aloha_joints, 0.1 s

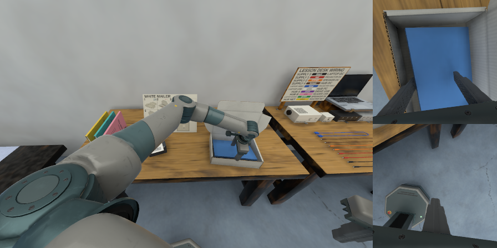R joints 115 60 -123 136 -89 74 -108, 426 -299 218, 0 0 -100, 1 -100 0, 0. L joints 81 13 -105 77 -109 73 6, 708 54 53, 21 11 -97, 87 43 24, 95. Torso joints 772. Base. Head 33 40. Camera 128 44 707, 64 41 -65, 54 -84 0
[1.417, 0.223, -1.829, 1.336, -1.906, 1.279, 0.110, 0.74, 2.008, 1.044, -2.144, 2.378, -1.560, 1.288, -1.878, 0.00, 0.772, 0.000, 0.000, 0.000, 0.569, 0.699]

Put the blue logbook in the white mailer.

[1.374, 0.210, -1.765, 1.159, -1.737, 1.270, -0.108, 0.85, 2.008, 1.044, -2.144, 2.378, -1.560, 1.289, -1.878, 0.00, 0.772, 0.000, 0.000, 0.000, 0.569, 0.699]
